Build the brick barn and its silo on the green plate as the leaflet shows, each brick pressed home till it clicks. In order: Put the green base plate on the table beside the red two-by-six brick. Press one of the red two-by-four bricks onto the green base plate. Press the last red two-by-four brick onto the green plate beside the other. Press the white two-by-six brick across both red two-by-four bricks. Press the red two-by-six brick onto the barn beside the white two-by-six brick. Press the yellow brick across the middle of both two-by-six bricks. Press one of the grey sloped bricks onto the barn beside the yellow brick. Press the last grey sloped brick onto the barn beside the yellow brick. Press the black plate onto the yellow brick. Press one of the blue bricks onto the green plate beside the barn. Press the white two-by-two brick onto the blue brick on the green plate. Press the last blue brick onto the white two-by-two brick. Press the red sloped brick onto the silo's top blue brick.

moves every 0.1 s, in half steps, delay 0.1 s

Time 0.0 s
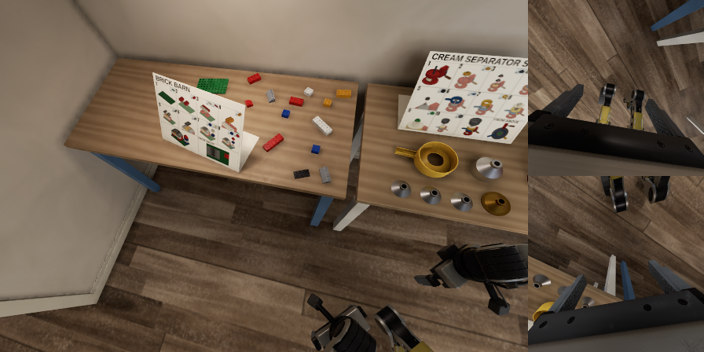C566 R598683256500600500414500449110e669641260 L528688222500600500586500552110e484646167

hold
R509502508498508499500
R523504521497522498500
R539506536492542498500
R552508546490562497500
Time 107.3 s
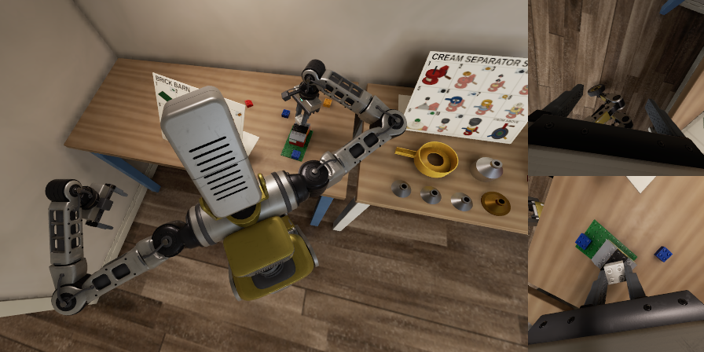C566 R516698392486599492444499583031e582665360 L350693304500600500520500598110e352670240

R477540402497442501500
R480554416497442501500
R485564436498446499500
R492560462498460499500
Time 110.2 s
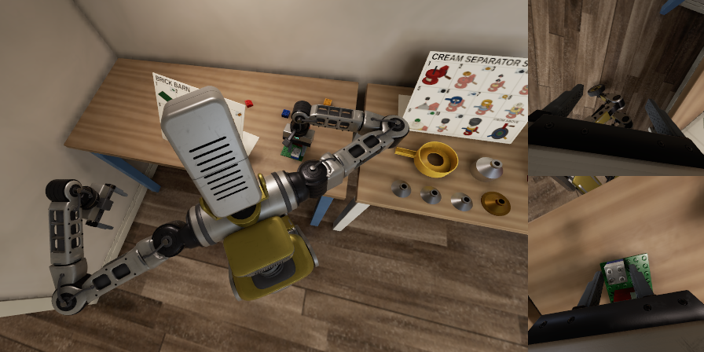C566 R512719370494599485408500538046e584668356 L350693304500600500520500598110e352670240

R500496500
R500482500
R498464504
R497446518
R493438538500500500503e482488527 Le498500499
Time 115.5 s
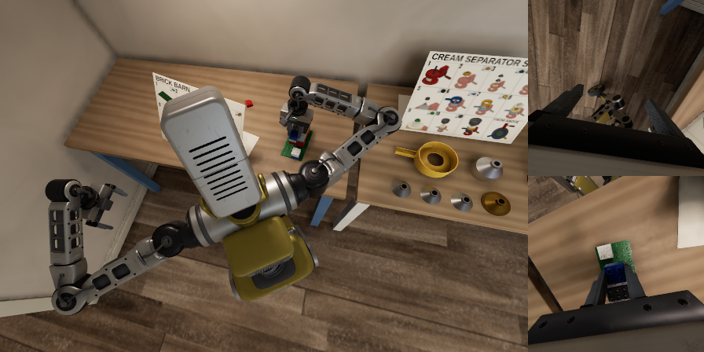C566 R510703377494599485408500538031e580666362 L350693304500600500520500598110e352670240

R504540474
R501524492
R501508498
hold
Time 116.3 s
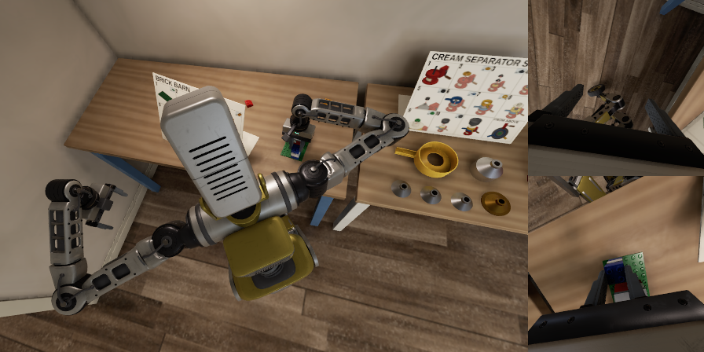C566 R511712370493598484408500539031e583667357 L350693304500600500520500598110e352670240

R499506497
R501502498
R504502500
R503502503
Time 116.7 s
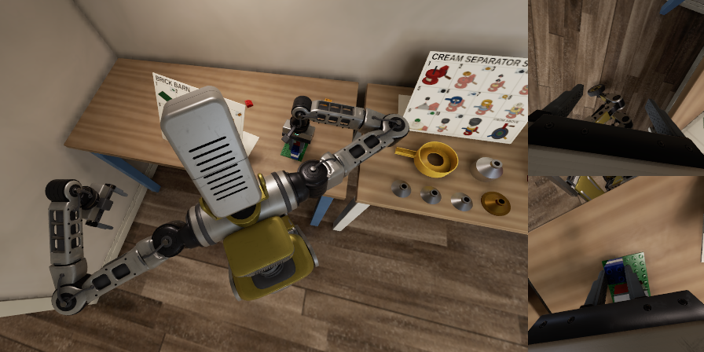C566 R511713369493598484408500539031e584667357 L350693304500600500520500598110e352670240

R500502504
R497502503
R496502500
R498508499
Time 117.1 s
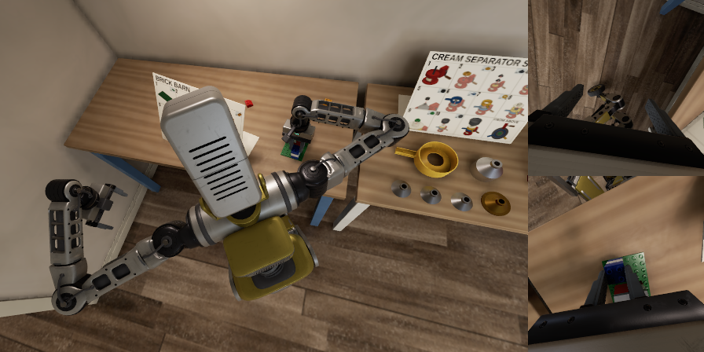C566 R511713370493598484408500539031e584667357 L350693304500600500520500598110e352670240

R501514498
R501518498
R501516498501500498500
R501516498
hold
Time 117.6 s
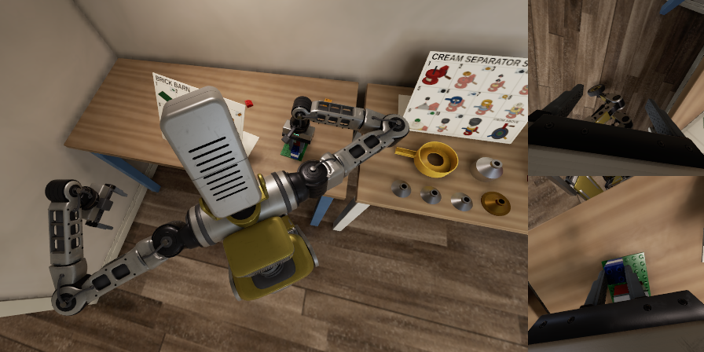C566 R511714370493599485408500539031e584667357 L350693304500600500520500598110e352670240

hold
R501508498
R501502498498500499515
hold
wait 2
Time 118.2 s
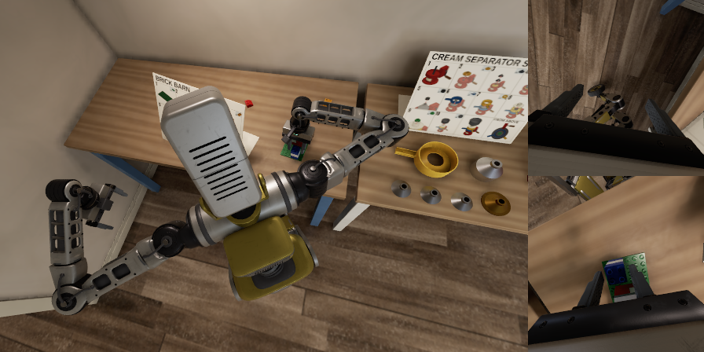C566 R511714370493598484408500539046e584668357 L350693304500600500520500598110e352670240

R500496500
R500480500
R500462506
R496446524503504499500e488486519 Le498500499
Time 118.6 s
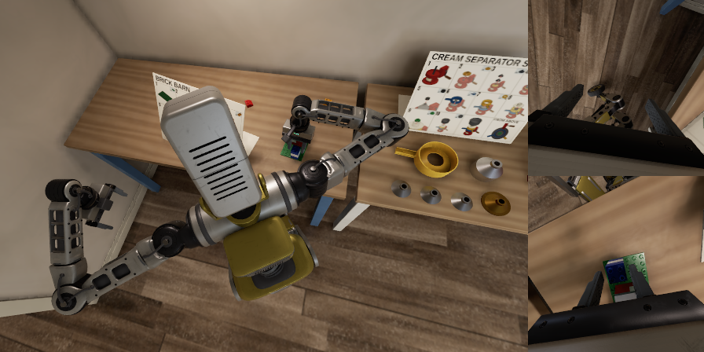C566 R511712370493598484408500539046e583667357 L350692304500600500520500598110e352670240

R491438548505510498503
R480446574508516497500
R472462590508520497504
R462474597509524495500
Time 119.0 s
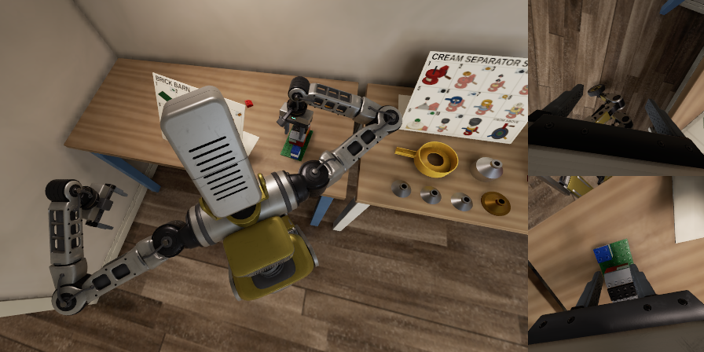C566 R509700382494599488412500547052e579665363 L350693304500600500520500598110e352670240

R455482598509524493503
R450490596509524493500e433486557
R448496595509524493500e431486552
R444498594511524494500
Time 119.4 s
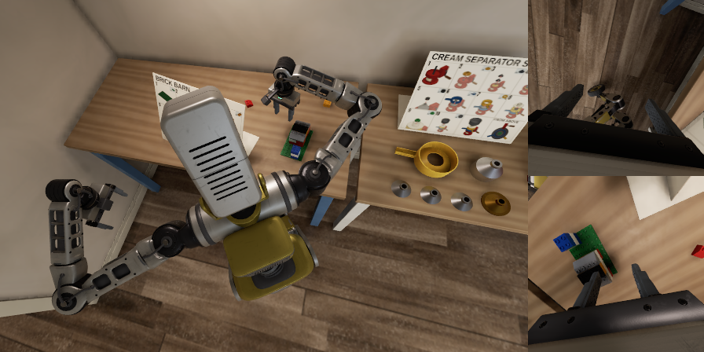C566 R499696402497600495422501562055e566663377 L350693304500600500520500598110e352670240

R439502590509524493500
R435506586509524493500e418476538
R431510584510524491500e408470534
R430512581510524491500
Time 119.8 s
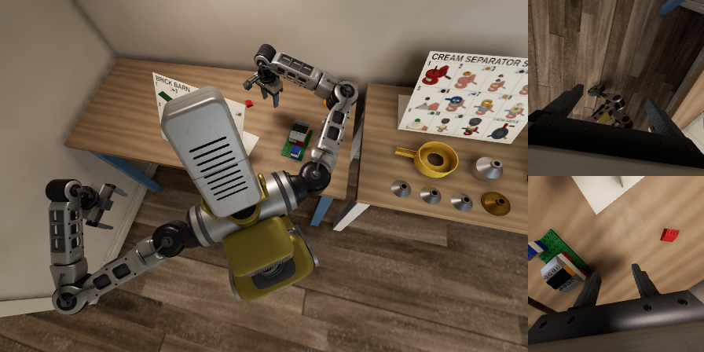C566 R486697421502600501434501575055e549660386 L350693304500600500520500598110e352670240

R428520576507524492500
R425528571507524492500
R424538564508524490500
R429550551508524490500
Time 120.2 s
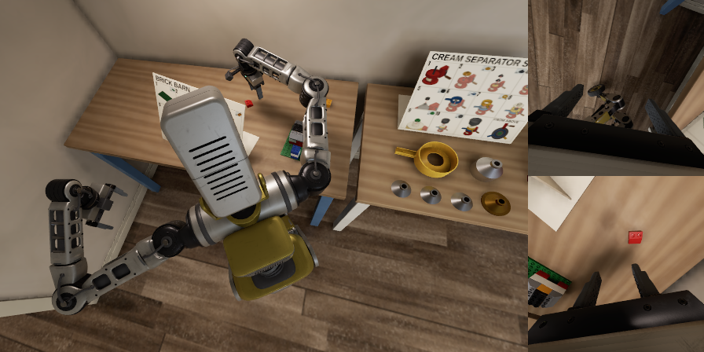C566 R470701437509599504449501586055e526657392 L350693304500600500520500598110e352670240

R441560538507522492500
R465556522507516494500
R485548511504510495500
R496528505
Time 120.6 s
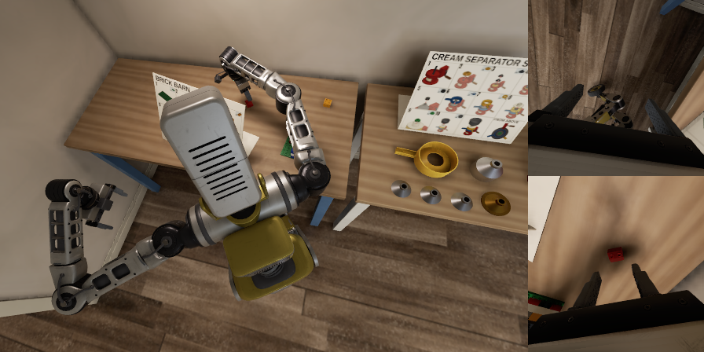C566 R460712443516599506461500592055e505661391 L350693304500600500520500598110e352670240

hold
hold
hold
R498520499
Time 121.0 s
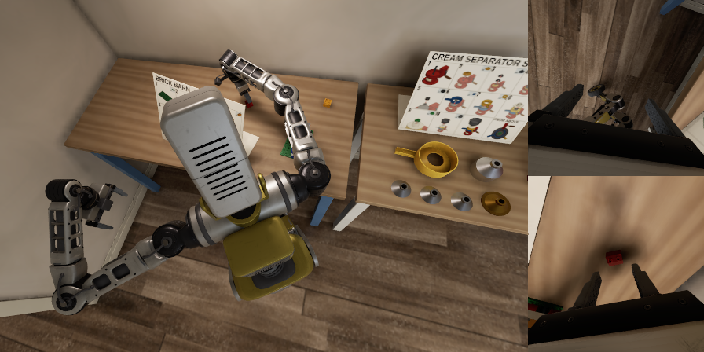C566 R460714444516598507462500593055e503663390 L350693304500600500520500598110e352670240

R498540499500502500500
R498546499
R500538500
R500528500
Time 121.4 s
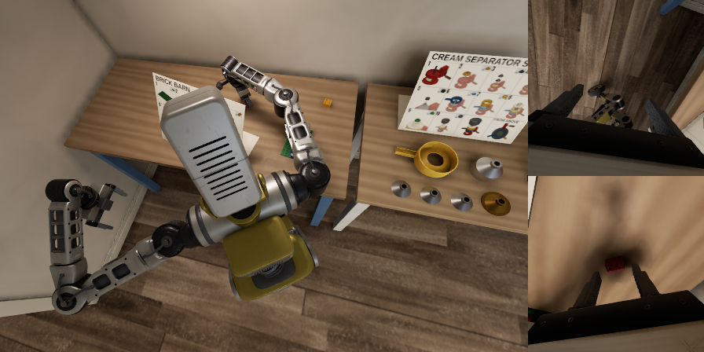C566 R459722443516598506463500593055e503666390 L350693304500600500520500598110e352670240

R500520500
hold
R500502500
R500500500500500500460
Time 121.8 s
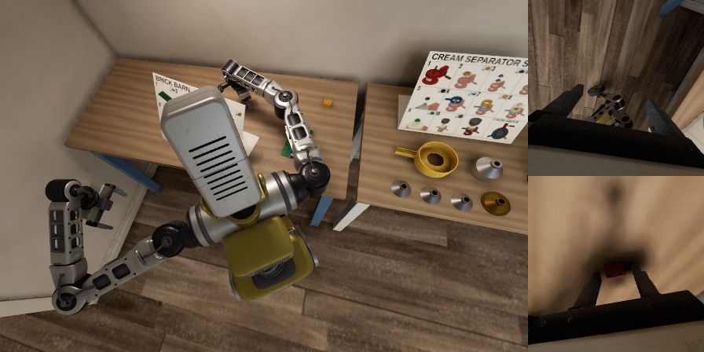C566 R459725443516598507463500593055e503668390 L350693304500600500520500598110e352670240

R500502500500500500460
R500502500500500500460
R500502500500500500490
R500502500500500500490
R500502500500500500490
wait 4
R500484500
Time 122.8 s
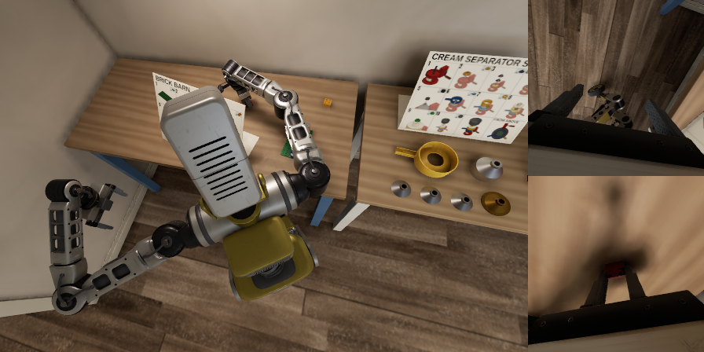C566 R459725443516598507463500593031e503668390 L350693304500600500520500598110e352670240

R502462496500504500500
R509436489500520500500
R516422476500538500500
R530422458500554500500
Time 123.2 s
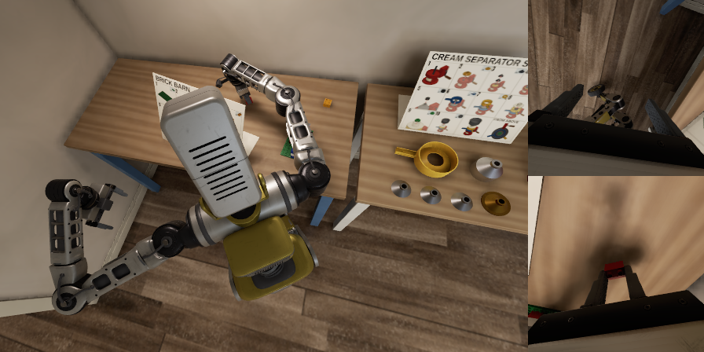C566 R460716442517598505472500596031e504665391 L350693304500600500520500598110e352670240

R544432440500564500500
R554446427500570500500e590466502
R559460418498572499500e593454495
R561472415498572499500e595448485
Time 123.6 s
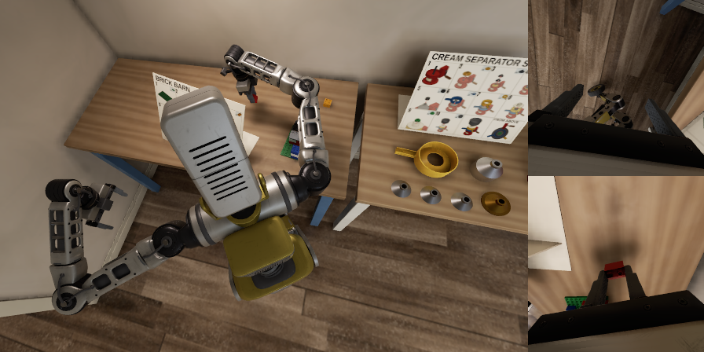C566 R470702429517598498519498598031e519657392 L350693304500600500520500598110e352670240

R562480413497572501500e594468482
R561486410497572501500e593486478
R560490412497572501500
R560492412498572499500
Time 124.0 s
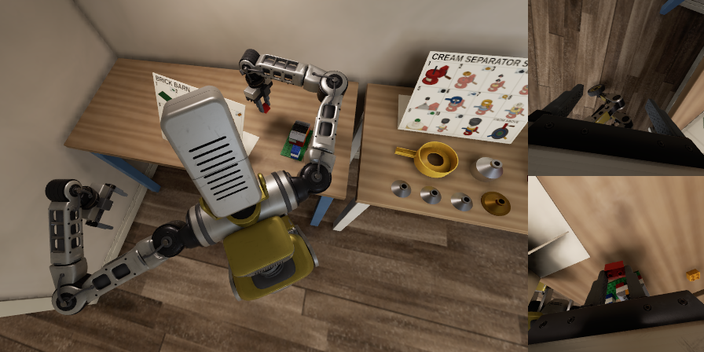C566 R483698410513599490566499575031e539650388 L350693304500600500520500598110e352670240

R560496412498572499500
R560500412497572501500
R560504412497572501500
R559508414498572499500
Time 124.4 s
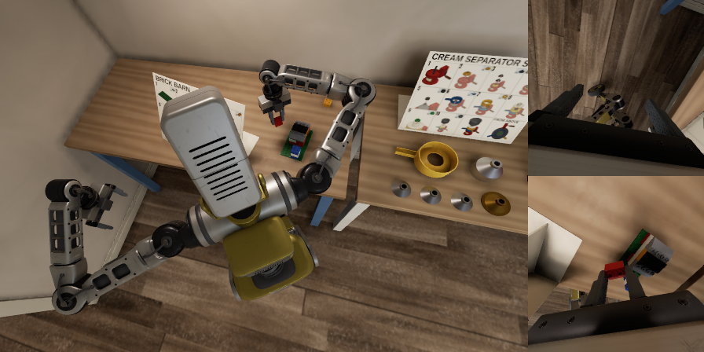C566 R496697392505599484595500531031e558652380 L350693304500600500520500598110e352670240

R558512416498572499500
R556520421497570501500
R548530431497566501500
R532534453498550499500
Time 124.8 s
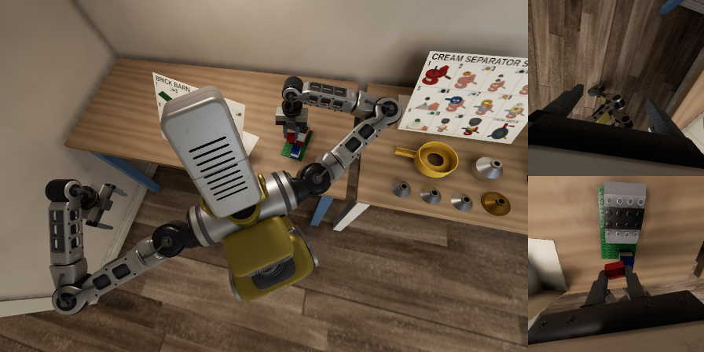C566 R508701374496598483598500480031e576657366 L350693304500600500520500598110e352670240

R517532475500532500500
R506520490500514500500
hold
R499500502500500500500
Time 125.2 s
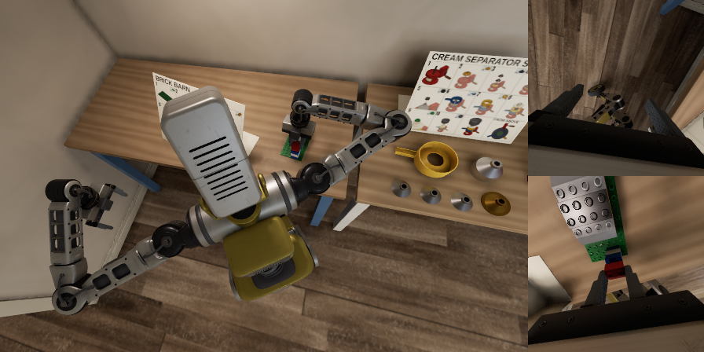C566 R511706369493598484592500461031e583662357 L350692304500600500520500598110e352670240

hold
R500500500
hold
R500506500
R499516502
